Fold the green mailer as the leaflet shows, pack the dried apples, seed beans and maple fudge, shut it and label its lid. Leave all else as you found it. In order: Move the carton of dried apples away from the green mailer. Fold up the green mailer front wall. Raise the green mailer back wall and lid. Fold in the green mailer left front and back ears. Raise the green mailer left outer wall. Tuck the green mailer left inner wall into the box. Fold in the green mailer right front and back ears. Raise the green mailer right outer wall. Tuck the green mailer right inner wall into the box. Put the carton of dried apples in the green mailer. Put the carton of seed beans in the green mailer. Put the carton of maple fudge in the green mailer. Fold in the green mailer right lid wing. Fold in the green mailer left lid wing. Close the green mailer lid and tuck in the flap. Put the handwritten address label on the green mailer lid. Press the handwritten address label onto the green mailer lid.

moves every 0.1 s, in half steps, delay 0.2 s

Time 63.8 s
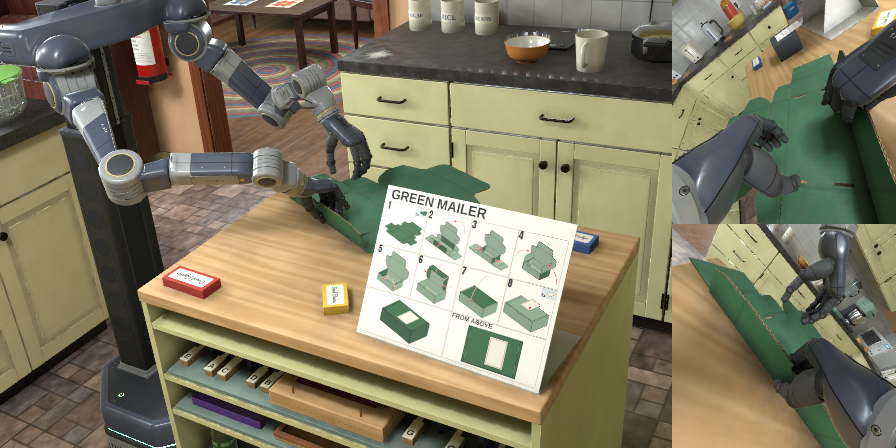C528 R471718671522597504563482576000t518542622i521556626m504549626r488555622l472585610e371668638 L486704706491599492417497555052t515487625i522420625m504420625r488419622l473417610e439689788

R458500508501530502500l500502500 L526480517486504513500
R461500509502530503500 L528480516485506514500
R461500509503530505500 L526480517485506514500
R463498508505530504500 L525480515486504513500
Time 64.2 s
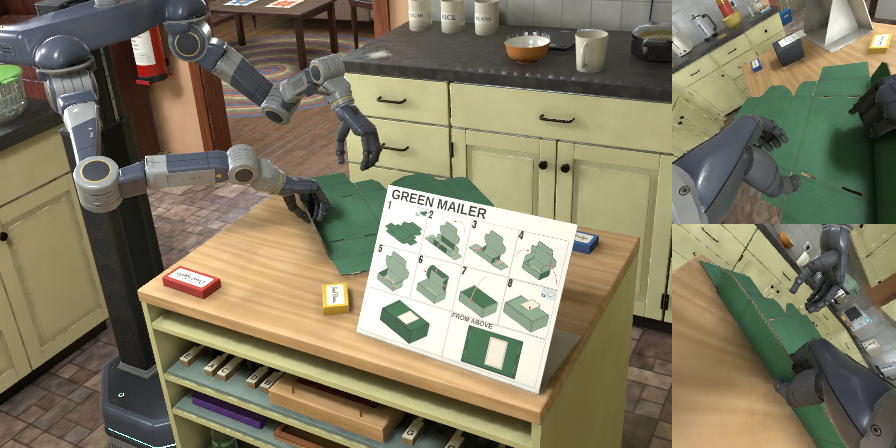C528 R463718672522598500578482560000t518542622i520557626m504549626r488555622l472586610e360668632 L492699708481597482419494558052t515487625i522420625m504420625r488419622l473417610e441687790

R464498509506530506500e474504495 L525480515486504513500
R467498510507530508500e479512500 L525482515487506514500
R468498509507530508500e481522507 L527482514487506514500
R471500510508530507500e482528513 L527482514486504513500
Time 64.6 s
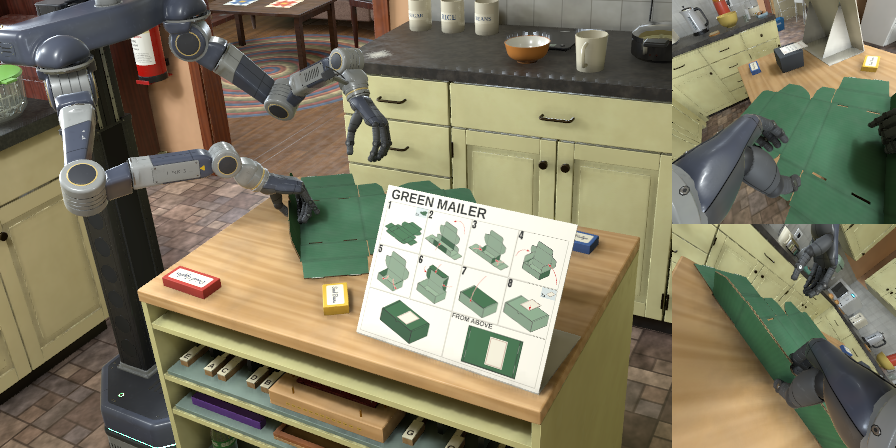C528 R455718674519598498590483541000t518542622i521556626m504549626r488555622l472587610e352669630 L497695711470592473422492562052t515487625i522420625m504420625r488419622l473417610e444684791

R474500511508532507500e486530515 L525480515486504513500
R478498510508532507500 L516486512489504509500
R484498509507530505500 L506494506
R489498509509530504500
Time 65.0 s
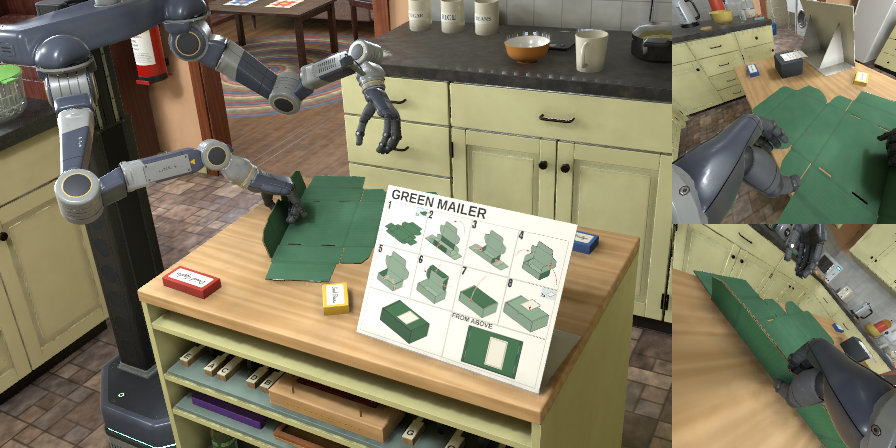C528 R449718676515599500597486518000t519542622i521556626m504549626r488555622l472587610e348674632 L503691714460585466425491566052t515487625i522420625m504420625r488419622l473417610e447680790

R490500511509530504500
R493500511509530504500 L497498499
R495498512509528504500
R497500511509528504500
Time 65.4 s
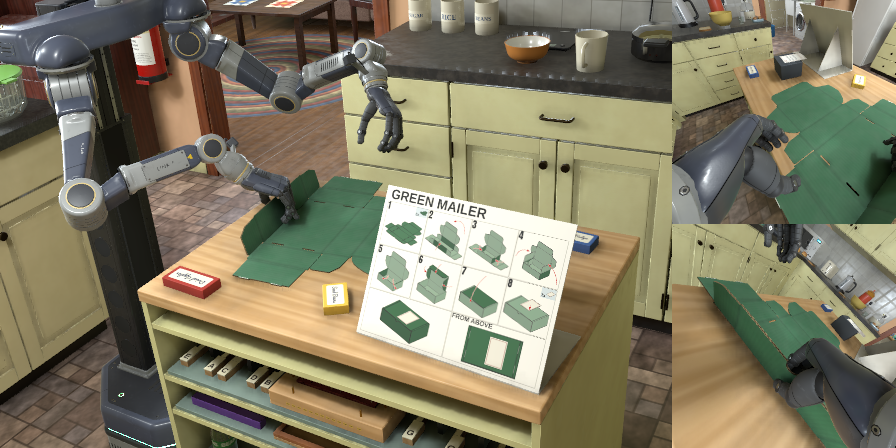C528 R447718678513599503599487495000t519542622i521556626m504549626r488555622l472587610e347682637 L503691715459584465426491567052t515487625i522420625m504420625r488419622l473417610e448679790

R499500510511530503500e517516520
R500500512511530503500
R499500510511528503500
R500502507
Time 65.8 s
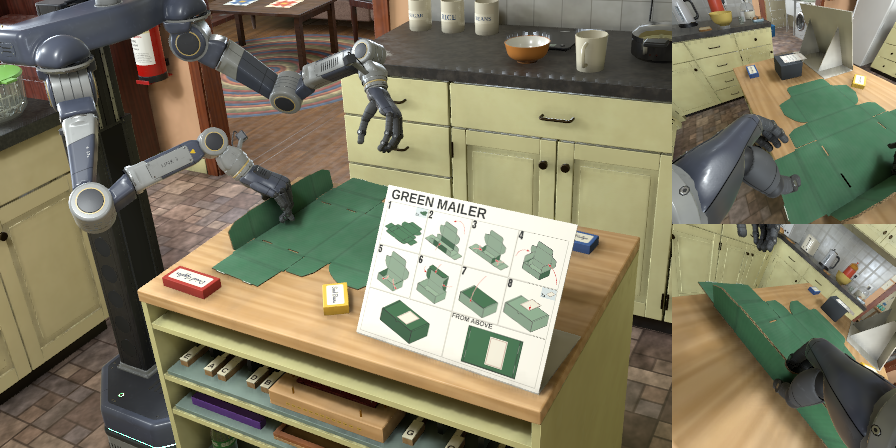C528 R447718680512599507596491473000t519542622i521556626m504548626r488555622l472587610e349686642 L504691714459584465426491567052t515487625i522420625m504420625r488419622l473417610e448679790

R499506503503498501500
R497508499502486499500
R497510499502482499500
R497506499503488501500
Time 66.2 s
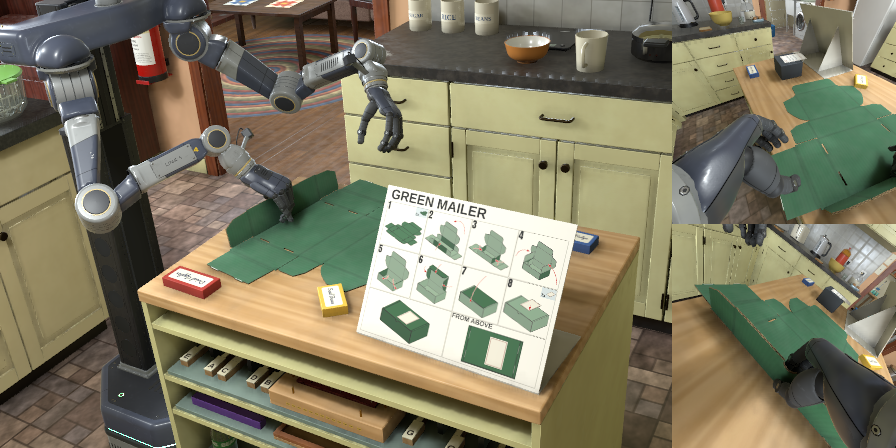C528 R447719682511599510594493467000t519542623i521556626m504549626r488555622l472587610e351688645 L504691715459584465426491567052t515487625i522420625m504420625r488419622l473417610e448679790

R497504499
hold
R498504501500500500500
hold
